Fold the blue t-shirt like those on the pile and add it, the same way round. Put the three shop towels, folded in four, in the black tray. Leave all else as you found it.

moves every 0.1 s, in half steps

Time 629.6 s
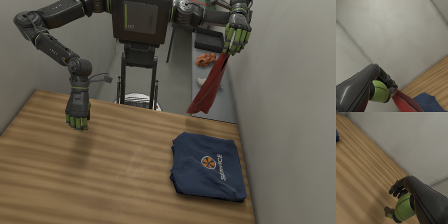C552 R445665352500600491506491401034t515522624i521571626m504572625r487572621l473574609e381613427 L569586393489582444515557581000t513458624i521451625m503452625r487453622l472451609e618599492

hold
hold
hold
hold
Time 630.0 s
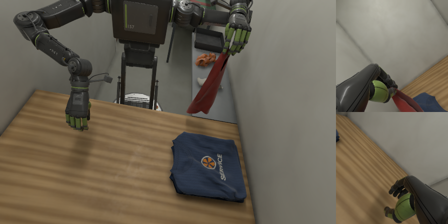C552 R445665352500600491506491401034t515522624i521571626m504572625r487572621l473574609e381613427 L569586393489582444515557581000t513458624i521451625m503452625r487453622l472451609e618599492

hold
hold
hold
hold
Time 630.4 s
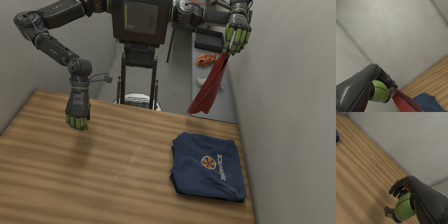C552 R445665352500600491506491401034t515522624i521571626m504572625r487572621l473574609e381613427 L569586393489582444515557581000t513458624i521451625m503452625r487453622l472451609e618599492

hold
hold
hold
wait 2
R503496501500498496500 L492496501499502498500
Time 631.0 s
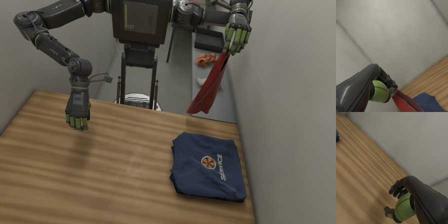C552 R445665352500600491506491401034t515522624i521571626m504572625r487572621l473574609e381613427 L569586393489582444515557581000t513458624i521451625m503452625r487453622l472451609e618599492

R507496501501498491500 L485494500499506498500
R512496502502498488500 L478490500500508500500
R517496504503496486500 L473490498500510500500
R521494504503496481500 L468490496500512500500
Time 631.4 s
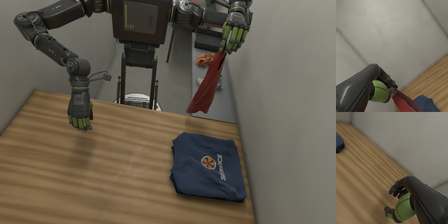C552 R448665352508599493508492401034t515522624i521571626m504572625r487572621l473574609e380614427 L565585392487582444520557580000t513458624i521451625m503451625r487453622l472451609e618600488

R520492502502496480500 L465488495500514500500
R520492502502496480500 L465488495500514500500
R521492504505496481500 L465488493498512501500
R520492507505496481500 L465490493498512501500
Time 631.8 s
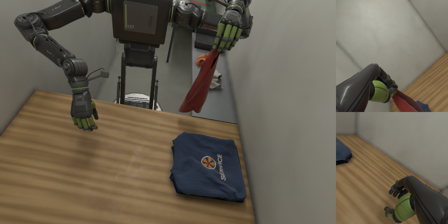C552 R454663352525597497510494401034t515522624i521571626m504572625r487572621l473574609e380615428 L557582390480582446528558577000t513458624i521452625m503451625r487453622l472451609e617602479

R520492507502496480500 L465490493499514498500
R519492505502496480500 L466490491499514498500
R519492505502496480500 L466490491500514500500
R518492506502496480500 L466492491500514500500
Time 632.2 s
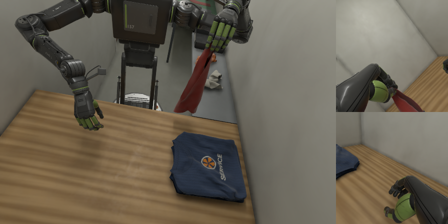C552 R459662353539592500512495401034t515522624i521571626m504572625r487572621l473574609e379617429 L550581388475582448536557574000t512458623i521452625m503451625r487453622l472451609e615604470

R518490506504496479500 L465494489500512500500e489498463
R517490508505496481500 L465494489498512501500
R517492508503494481500 L465494489498514501500
R516490506503494481500 L465494489500514500500
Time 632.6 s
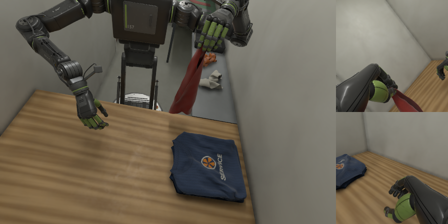C552 R463660354552585504515496401034t515522624i521571626m504572625r487572621l473574609e378619430 L542580385470582451543557570000t512458623i521452625m503451625r487453622l472451609e613604463

R516490506505496481500e500500500 L466494486500512500500
R517490508505496481500e500500500 L466496486500512500500
R515490509506496482500e501508502 L465496484500512500500
R513490510506496482500 L465496484498512501500
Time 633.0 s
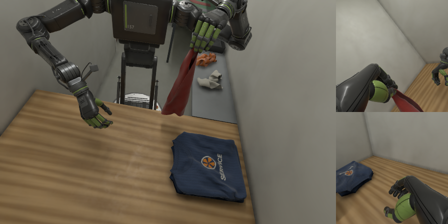C552 R467658356563577509517498402034t515522624i521571626m504572625r487572621l473574609e378620430 L535580381466582454549557566000t512458623i521452625m503451625r487453622l472451609e609604455

R515488511505496481500 L464496483498512501500
R515486511503496481500 L466496482500512500500
R514488512506496482500 L466496482500512500500
R513488510506494482500 L465496480500512500500
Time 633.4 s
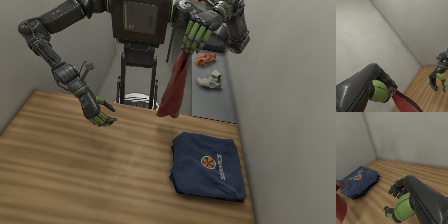C552 R471655358572568514520499402034t515522624i521571626m504572625r487572621l473574609e378623431 L527579377462582457555557561000t512458623i521452625m503451625r487453622l472451609e604605447

R514486512505494481500 L465496478498512501500
R514486512505496481500 L465496478498512501500
R514486512506496482500 L465498478500512500500
R512486512504496483500 L468498481499512498500
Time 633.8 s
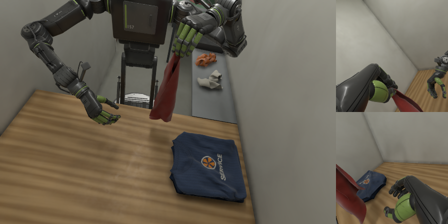C552 R474652360580557519523500403034t515522624i521571626m504572625r487572621l473574609e379627432 L520579372458582461560557556000t512458623i521452625m502451625r487453622l472451609e598605440

R510488513503496486500 L472498481499510498500
R508490509503496488500 L479496485498508501500
R506492508502498490500 L483496490498506501500
R502494506
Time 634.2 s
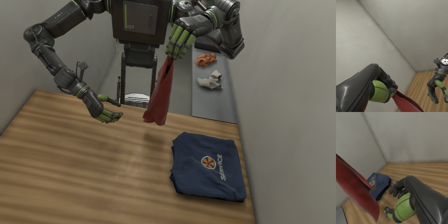C552 R476650362584550522525500403034t515522624i521571626m504572625r487572621l473574609e379630433 L515579368456582463564557552000t512458623i521453625m502451625r487453622l472451609e593605435

L498498501
hold
hold
hold
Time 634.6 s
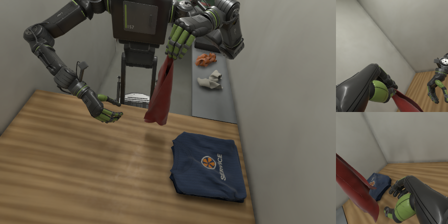C552 R476650362584550521525500403034t515522624i521571626m504572625r487572621l473574609e379630433 L515579368456582463564557552000t512458623i521453625m502451625r487453622l472451609e593605435

hold
R501498502
R503498503
hold
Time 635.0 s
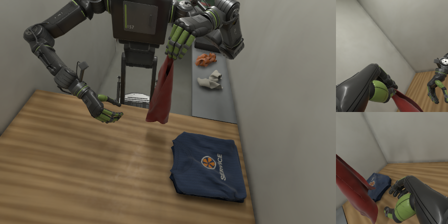C552 R476650362584550522525500403034t515522624i521571626m504572625r487572621l473574609e379630433 L515579368456582463563557552000t512458623i521453625m502451625r487453622l472451609e593605435

hold
hold
hold
hold
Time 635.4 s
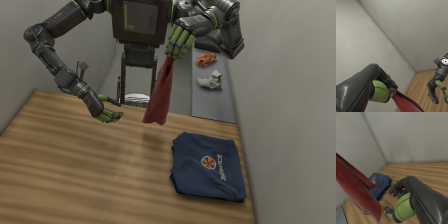C552 R476650362584550522525500403034t515522624i521571626m504572625r487572621l473574609e379630433 L515579368456582463563557552000t512458623i521453625m502451625r487453622l472451609e593605435

hold
hold
hold
hold
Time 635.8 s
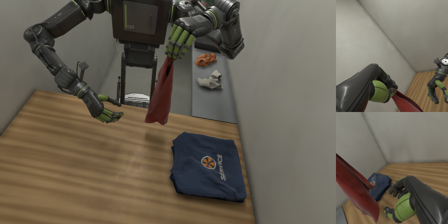C552 R476650362584550522525500403034t515522624i521571626m504572625r487572621l473574609e379630433 L515579368456582463563557552000t512458623i521453625m502451625r487453622l472451609e593605435

hold
hold
hold
hold
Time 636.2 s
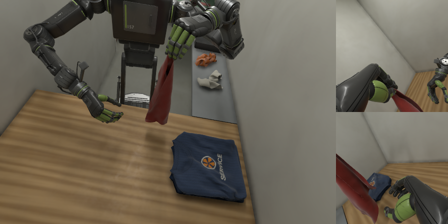C552 R476650362584550522525500403034t515522624i521571626m504572625r487572621l473574609e379630433 L515579368456582463563557552000t512458623i521453625m502451625r487453622l472451609e593605435

hold
hold
hold
hold
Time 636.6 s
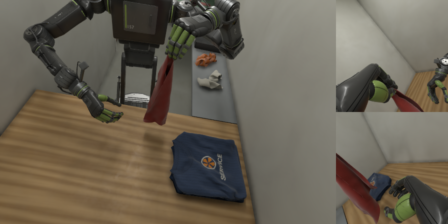C552 R476650362584550522525500403034t515522624i521571626m504572625r487572621l473574609e379630433 L515579368456582463563557552000t512458623i521453625m502451625r487453622l472451609e593605435

hold
hold
hold
hold
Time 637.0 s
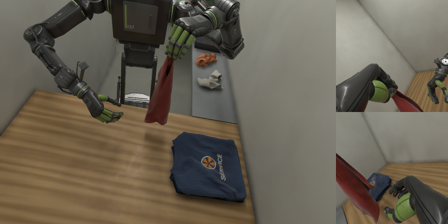C552 R476650362584550522525500403034t515522624i521571626m504572625r487572621l473574609e379630433 L515579368456582463563557552000t512458623i521453625m502451625r487453622l472451609e593605435

hold
hold
hold
hold
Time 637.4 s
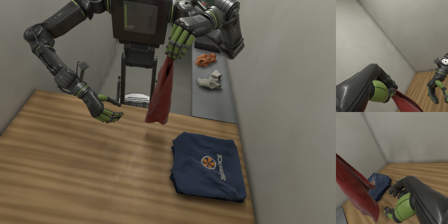C552 R476650362584550522525500403034t515522624i521571626m504572625r487572621l473574609e379630433 L515579368456582463563557552000t512458623i521453625m502451625r487453622l472451609e593605435

hold
hold
hold
hold
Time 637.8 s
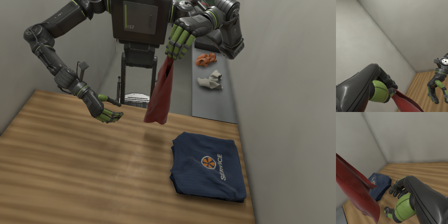C552 R476650362584550522525500403034t515522624i521571626m504572625r487572621l473574609e379630433 L515579368456582463563557552000t512458623i521453625m502451625r487453622l472451609e593605435

hold
hold
hold
hold
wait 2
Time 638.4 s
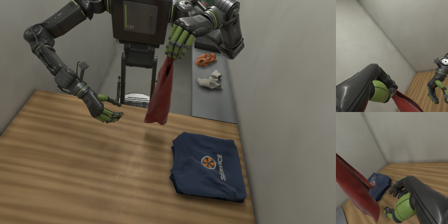C552 R476650362584550522525500403034t515522624i521571626m504572625r487572621l473574609e379630433 L515579368456582463563557552000t512458623i521453625m502451625r487453622l472451609e593605435

hold
hold
hold
hold
R506496498t500502500i500498500m500498500r500498500l500498500
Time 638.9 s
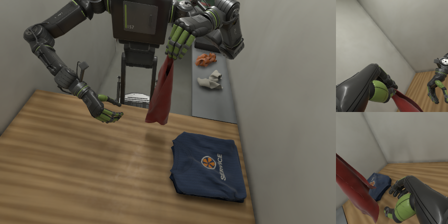C552 R476650362584550521525500403034t515523624i521571626m504572625r487572621l473574609e379630433 L515579368456582463563557552000t512458623i521453625m502451625r487453622l472451609e593605435

R512492493501498497500t500505499i500497499m500499500
R521490487t500501500i500499500m500498500
R526490485501498497500t500505499i500497499m500499500
R528490484501498497500t500498500i500501500m500501500
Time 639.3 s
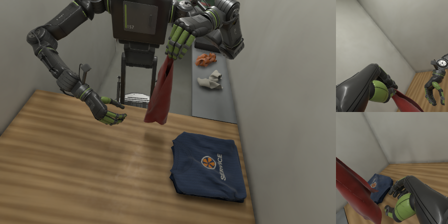C552 R481649358585548523527500404027t515527624i521568625m504570625r487570621l473572609e383630430 L515579368456582463563557552000t512458623i521453625m502451625r487453622l472451609e593605435

R531490485501498497500t500503500i500498500m500499500
R533490486501498497500t500498501i500501501
R532492489500498496500
R531494491500498496500
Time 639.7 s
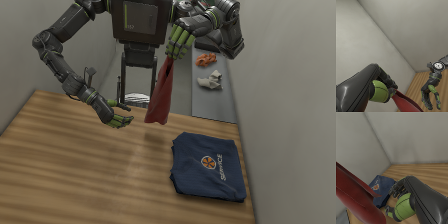C552 R488647355585545525528500404029t515525624i521569626m504569625r487570621l473572609e390631426 L515579368456582463563557552000t512458623i521453625m502451625r487453622l472451609e593605435

R532496493501496497500e530498483
R532494493t500499500
R531496496499498498500
R532498497500498496500
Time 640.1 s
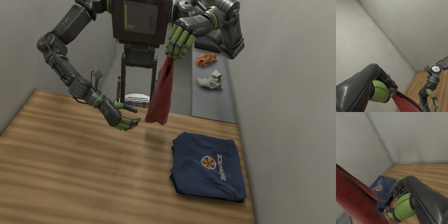C552 R495647353585544528531500405030t515524624i521569626m504569625r487570621l473572609e396631422 L515579368456582463563557552000t512458623i521453625m502451625r487453622l472451609e593605435

R530498498500498496500
R530498498501498497500
R530500500
R531502506
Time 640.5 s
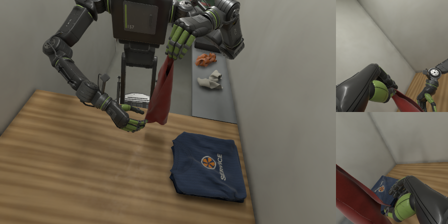C552 R501647353586542529532500405030t515524624i521569626m504569625r487570621l473572609e402632420 L515579368456582463563557552000t512458623i521453625m502451625r487453622l472451609e593605435

R529506512
R528508514
R525508513
R518506512
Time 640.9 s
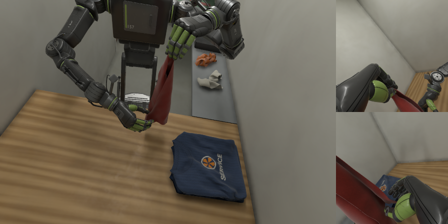C552 R507649355586542529532500405030t515524624i521569626m504569625r487570621l473572609e405633419 L515579368456582463563557552000t512458623i521453625m502451625r487453622l472451609e593605435

R513504510
R508502508
hold
hold
hold
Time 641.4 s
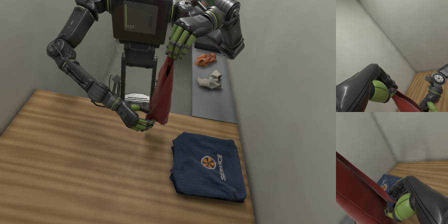C552 R509650356586542529532500405030t515524624i521569626m504569625r487570621l473572609e406634419 L515579368456582463563557552000t512458623i521453625m502451625r487453622l472451609e593605435

hold
hold
R496496502
hold
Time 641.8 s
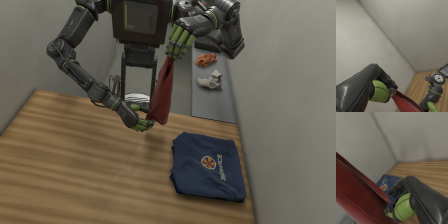C552 R509650356586542529532500405030t515524624i521569626m504569625r487570621l473572609e405634419 L515579368456582463563557552000t512458623i521453625m502451625r487453622l472451609e593605435

hold
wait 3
Rt500505500i500494500m500496501r500495500l500495500
R497498503
Rt500505500i500493500m500495500r500495500l500495500
